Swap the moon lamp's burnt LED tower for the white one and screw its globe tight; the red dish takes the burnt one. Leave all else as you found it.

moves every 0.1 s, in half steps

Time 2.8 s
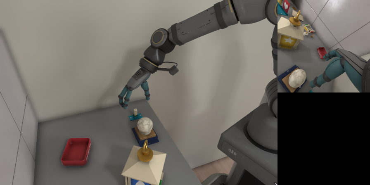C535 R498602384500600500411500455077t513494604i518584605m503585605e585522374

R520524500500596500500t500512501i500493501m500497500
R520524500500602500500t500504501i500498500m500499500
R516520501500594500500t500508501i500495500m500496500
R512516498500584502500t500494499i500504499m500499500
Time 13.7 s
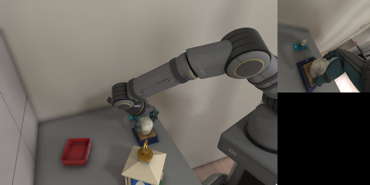C535 R506627384500600500571500570065t512500605i518578606m503578605e557543351

R498502500500498500500t500511500i500490500m500490500
Rt500505500i500498500m500498500
Rt500501500i500500499m500499500
R500500500t500503500i500498500m500498500
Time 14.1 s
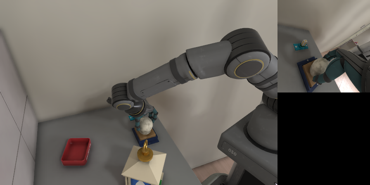C535 R506628384500600500571500571055t512506605i518573605m503573605e557543351

R500500500500496500500t501512499i500491499m500494499
R500500500500482500500t501521498i499486499m500492499
R500500500500464500500t501522497i499486499m500492499
R500500500500434500500t501523496i499485498m500490498
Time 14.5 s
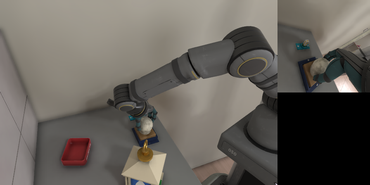C535 R506628385500600500563500578050t513508605i517571605m503571605e558542351

R500498500500410500500
R500498498500390500500
R500498498500380498500m501491499
R499498496500374498500
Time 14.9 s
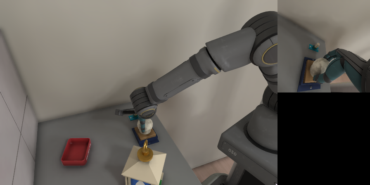C535 R506628385500600500512500599049t513508604i517570605m503570605e566534349

R501500496500372500500
R502500498500372500500
R502500498500372500500t500522497i500486499m501492499
R501500496500372500500
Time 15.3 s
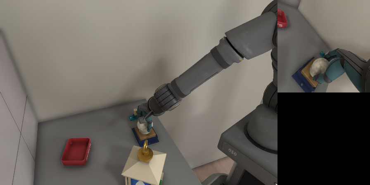C535 R506628385500600500447500585050t513508604i518570605m503570605e576527353

R501500496500372500500t500521497i500487499
R503500495500372500500i500488499m500493499
R506500497500372498500t501520498e503498506
R506500497500372498500
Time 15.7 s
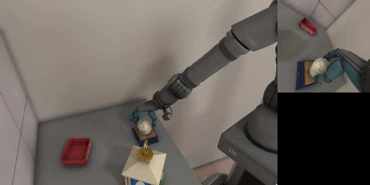C535 R506628384500600501405500533050t512508604i518570605m503570606e581524356

R504500497500372498500
R504500499500372500500t501521497m500492498
R504498499498372500500t501523496i499486498
R504500501498372500500t501524496
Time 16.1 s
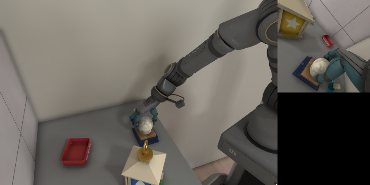C535 R506627384500600501406500466049t512508604i518570605m503570605e575526358

R504500501498372498500
R504500501500372498500
R504500501500372498500m501491498
R502498502500372498500
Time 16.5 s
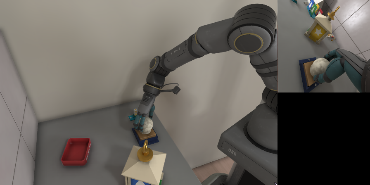C535 R506627384500600501449501414049t512508604i518570605m503571605e564534363

R502500502498374498500
R502500502498374498500
R502500502498380498500
R500500502500396498500
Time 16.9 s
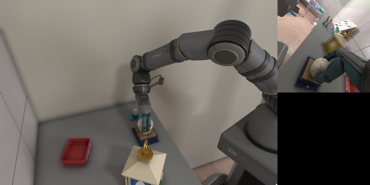C535 R507627385500600500512500401049t512508604i518570605m503571605e555543367

R500500500500418500500
R500500500500446500500t502522497
hold
hold
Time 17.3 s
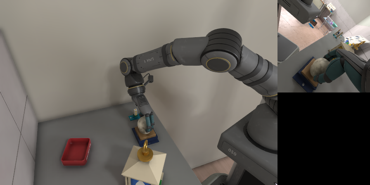C535 R506627385500600500541500409050t512508604i518570605m503570605e552548367

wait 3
R500498500t501512499i500493500m500496500
R500496500500502500500t500501500i500500501m500500501
Rt500499500i500501500m500501500
R500496500500506500500t500498500i500501500m500501500
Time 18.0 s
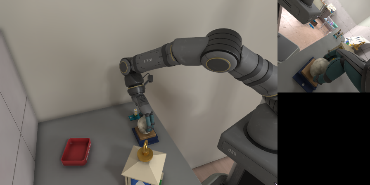C535 R507627385500600500541500409053t511506604i518572606m503572606e552548367

R500498500500518500500t500498500i500502499m500502499
R500498500500534500500t500498500i500503500m500503500
R500498498500558500500t501493500i500507500m500507500
R500500498500582500500t501495500i500505500m500505500
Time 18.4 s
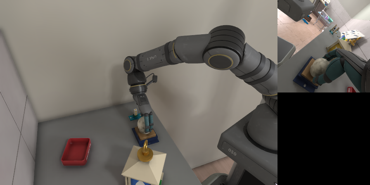C535 R507627385500600500522500403062t512502605i518576605m503577605e553546367

R499498496500606500500
R500498498500626500500
R500498498500638500500
R500498498500644500500
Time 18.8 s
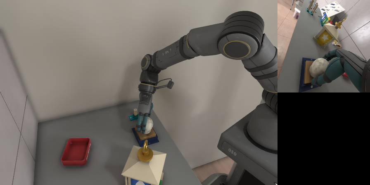C535 R506627384500600500459500409065t512500604i518578605m503578605e560538365

R500500498498646500500
R502500498498648500500
R502500500498648500500
R502500502500646500500
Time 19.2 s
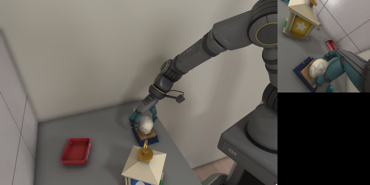C535 R506627384500600500407499464066t512500604i518578605m503578605e572528359

R502500502500636498500
R504502501500624498500
R500502502500610500500e533484500
R498500500502594502500
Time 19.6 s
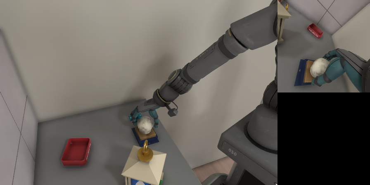C535 R506627384500600499404500529066t512500604i518578605m503578605e580524356

R498498500502582500500e510492520
R500498500502574500500
R500498500500574498500
R500498500500590500500
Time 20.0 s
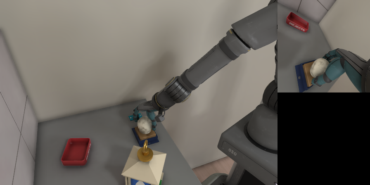C535 R506627384500600500424500565066t512500604i518578605m503578605e581523358

R498500502500612500500
R500500500500630500500
R500500500500642498500
R502502498500646498500
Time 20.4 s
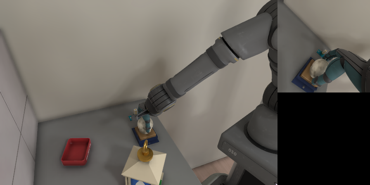C535 R505627385499600500481500598066t512500604i518578605m503578605e574528353

R502502498500646498500e418566485
R503502495500634498500
R503502495500620498500
R504500497500598498500
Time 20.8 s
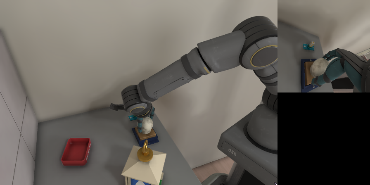C535 R506627385499600500550500587066t512500604i518578605m503578605e562537351

R502500500500576498500
R500500500500548498500
hold
hold
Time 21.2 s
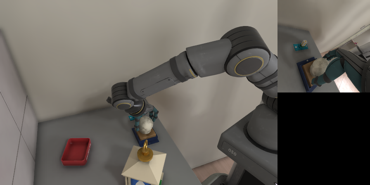C535 R506627384500600500571500571066t512500604i518578605m503578605e557543353

R500498500
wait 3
R500502500t500502500i500497500m501498500
R500502500500498500500t500508500i500494500m501492500
Rt500511500i500494500m500490500
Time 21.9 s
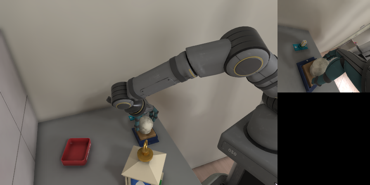C535 R506627385500600500571500570061t512502605i518575605m504576605e557543353

Rt500505500i500494500m500495500
Rt500504500i500494500m500495500
R500500500500496500500t501506500m500498500
R500500500500484500500t501516499i499491500m500495499
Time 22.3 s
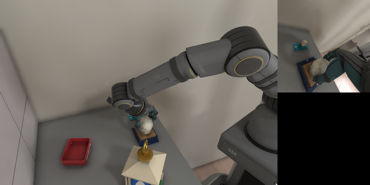C535 R506627385500600500570500571052t512506605i518571605m503571605e557543353

R500500500500464500500t502524497i499487499m500494499
R500500498500436500500t501523497
R500500500500408500500t501523496i500485498m500492498
R500500500500390500500
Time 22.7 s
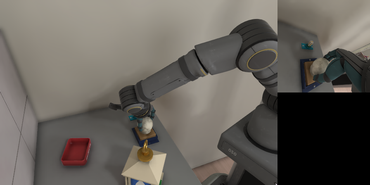C535 R506627385500600500543500590049t513508605i518570605m503570605e561539351

R500498498500378500500
R500500498500374500500m501492499
R499500496500372500500
R499500496500372500500
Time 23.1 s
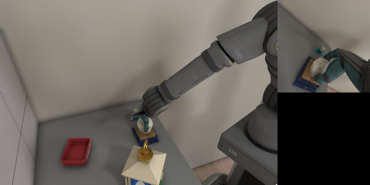C535 R506627385500600500478500598049t512508604i518570605m503569605e572530352

R501500496500372500500
R501500496500372498500
R501500496500372498500
R502500498500372500500t501522497i499487499m500493499
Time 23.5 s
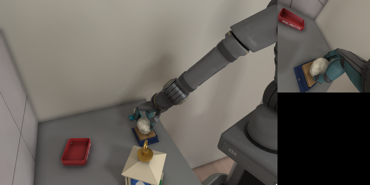C535 R506627384500600500422500562049t513508604i518570605m503569605e580524356

R504500497500372500500e507494513
R506500497500372500500
R504500497500372500500t500521497
R504500499500372498500
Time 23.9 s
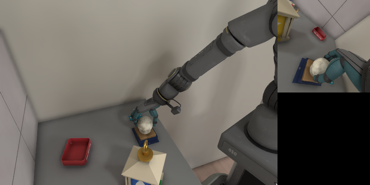C535 R506627384500600501400500499049t512508604i518570605m503570605e580524359

R504500499500372498500m501493499
R504500501500372498500
R504500501498372498500
R504500501498372498500
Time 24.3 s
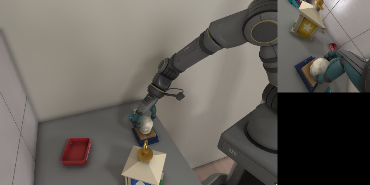C535 R506627384499600501423500436049t512508604i518570605m503570605e571529362

R504500501498372498500
R502498502500372498500
R502498502500374498500
R502498502500376498500
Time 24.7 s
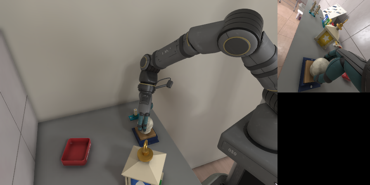C535 R506627384499600501480500402049t512508604i518570605m503570605e560537367

R500496502500380498500
R500496502500396498500
R500496500500416498500
R500494500500446500500
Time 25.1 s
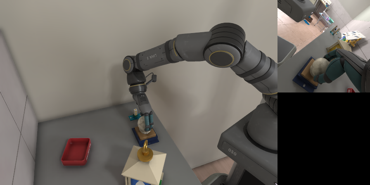C535 R507626385500600500534500406049t511508604i518570605m503570605e554545369

R500492500
R500492500t502522497
hold
hold
